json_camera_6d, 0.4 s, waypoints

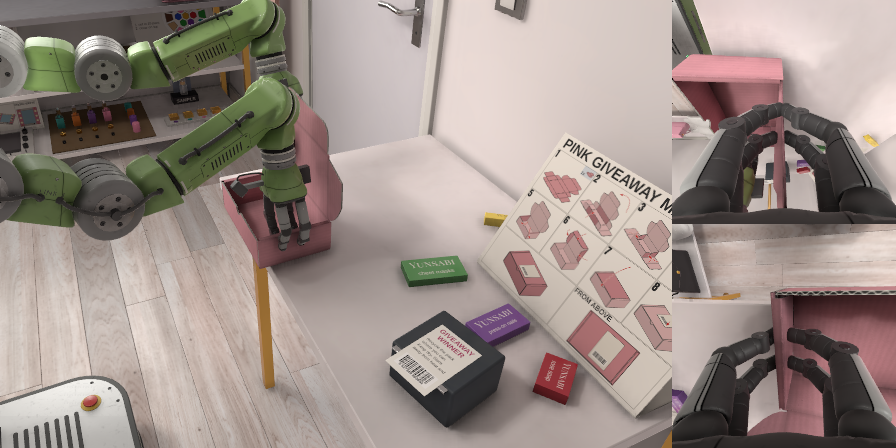R -86 29 1075, 8 89 44, -43 -37 82, 3, tips 18 -10 145, 18 9 141, -18 9 142, -18 -10 145. L -93 -161 1193, 21 93 29, 88 -31 36, 0, tips 18 2 144, 18 -6 146, -18 -13 143, -18 4 145. Base. Camera 1434, 2 -82 -58
{"right": {"position": [-0.086, 0.029, 1.075], "rotation": [-0.897, 0.259, -0.358, -0.434, -0.366, 0.823], "gripper": 0.003, "thumb": [0.018, -0.010, 0.145], "index": [0.018, 0.009, 0.141], "middle": [-0.018, 0.009, 0.142], "ring": [-0.018, -0.010, 0.145]}, "left": {"position": [-0.093, -0.161, 1.193], "rotation": [-0.429, -0.178, 0.886, 0.879, -0.309, 0.363], "gripper": 0.000, "thumb": [0.018, 0.002, 0.144], "index": [0.018, -0.006, 0.146], "middle": [-0.018, -0.013, 0.143], "ring": [-0.018, 0.004, 0.145]}, "base": [0.000, 0.000, 0.000]}

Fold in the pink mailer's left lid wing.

{"right": {"position": [-0.088, 0.035, 1.079], "rotation": [-0.895, 0.255, -0.365, -0.438, -0.360, 0.823], "gripper": 0.000, "thumb": [0.018, 0.013, 0.132], "index": [0.018, -0.015, 0.129], "middle": [-0.018, -0.016, 0.129], "ring": [-0.018, 0.024, 0.122]}, "left": {"position": [-0.094, -0.162, 1.192], "rotation": [-0.428, -0.176, 0.887, 0.879, -0.309, 0.363], "gripper": 0.000, "thumb": [0.018, -0.011, 0.137], "index": [0.018, 0.018, 0.132], "middle": [-0.018, 0.003, 0.136], "ring": [-0.018, -0.018, 0.132]}, "base": [0.000, 0.000, 0.000]}
